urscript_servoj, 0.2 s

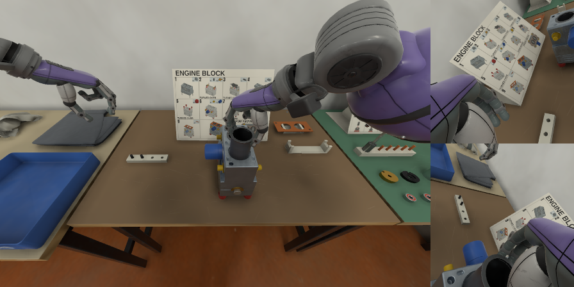R joints 110 49 -61 130 75 -79 33, 444 -67 1034, 5 0 -100, 71 70 4, 46, tips 16 15 124, 24 78 125, 6 76 125, -10 43 55. L joints 101 69 -47 94 98 -81 -21, 526 323 1042, -1 0 -100, -71 70 0, 38, tips 15 -20 124, 24 -73 125, 6 -73 125, -10 -40 66. Torso joints 383. Base. Head 0 45. Camera 182 0 1265, 71 0 -71, 0 -100 0
servoj([1.9173, 0.8569, -1.0680, 2.2628, 1.3138, -1.3730, 0.5789]) # right
rq_move(132) # right
set_thumb([0.016, 0.015, 0.124]) # right
set_index([0.024, 0.078, 0.125]) # right
set_middle([0.006, 0.076, 0.125]) # right
set_ring([-0.010, 0.043, 0.055]) # right
servoj([1.7559, 1.1975, -0.8285, 1.6378, 1.7122, -1.4074, -0.3663]) # left
rq_move(155) # left
set_thumb([0.015, -0.020, 0.124]) # left
set_index([0.024, -0.073, 0.125]) # left
set_middle([0.006, -0.073, 0.125]) # left
set_ring([-0.010, -0.040, 0.066]) # left
set_torso([0.383])
set_base([0.000, 0.000, 0.0000])
set_head([0.0000, 0.7847])

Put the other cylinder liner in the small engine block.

servoj([1.8998, 0.8612, -1.0748, 2.2690, 1.2951, -1.3626, 0.5788]) # right
rq_move(170) # right
set_thumb([0.017, 0.044, 0.118]) # right
set_index([0.022, 0.063, 0.123]) # right
set_middle([0.006, 0.060, 0.120]) # right
set_ring([-0.010, 0.043, 0.056]) # right
rq_move(154) # left
set_thumb([0.015, -0.021, 0.124]) # left
set_ring([-0.010, -0.040, 0.067]) # left
set_head([0.0000, 0.7830])
